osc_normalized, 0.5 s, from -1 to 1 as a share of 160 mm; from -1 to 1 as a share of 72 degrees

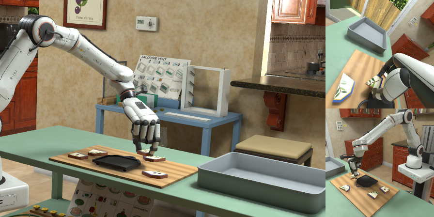R 671 -92 78, 1 -1 -100, 1 -100 1, 29, tips 22 32 177, 21 100 177, 9 64 89, -14 61 79, -31 59 72. Base. Camera -642 -1550 569, 68 71 -17, 73 -68 6

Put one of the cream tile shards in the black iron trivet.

[-0.384, 0.321, 0.004, -0.008, 0.002, -0.536, 0.80, 0.000, 0.000, 0.000, 0.000, 0.000, 0.000, 0.000, 0.000, 0.000, 0.000, 0.000, 0.000, 0.000, 0.000, 0.000, 0.000, 0.000, 0.000]
